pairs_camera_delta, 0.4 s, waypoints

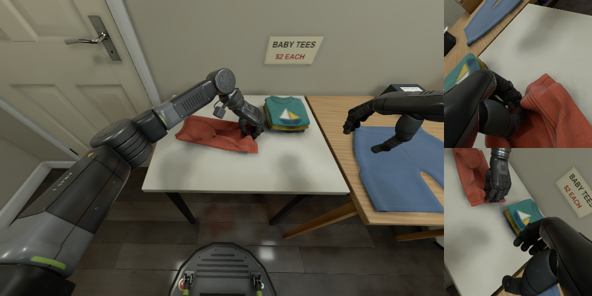R 324 -23 356, 0 59 81, -49 -70 52, 49, tips 15 15 124, 21 79 125, 4 79 125, -13 79 122, -27 82 109. L 101 -47 585, 4 60 80, -98 -15 16, 0, tips 16 -45 120, 21 -59 124, 4 -61 124, -13 -60 122, -27 -61 109. Base. Camera 1238, 0 -59 -81

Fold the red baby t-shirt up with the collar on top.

R: position x=+0 y=+0 z=+0 thumb thumb_x=+0 thumb_y=+0 thumb_z=+0 index index_x=+0 index_y=+0 index_z=+0 middle middle_x=+0 middle_y=+0 middle_z=+0 ring ring_x=+0 ring_y=+0 ring_z=+0 little little_x=+0 little_y=+0 little_z=+0 | L: position x=-5 y=+0 z=+1 rotation rx=+0.0 ry=-0.1 rz=+0.0 grip=-1 thumb thumb_x=+2 thumb_y=-13 thumb_z=-6 index index_x=-1 index_y=+11 index_z=-4 middle middle_x=+0 middle_y=+6 middle_z=-1 ring ring_x=+0 ring_y=+3 ring_z=+0 little little_x=+0 little_y=+3 little_z=+0 | base forward=+0 left=+0 turn_left=+0.0
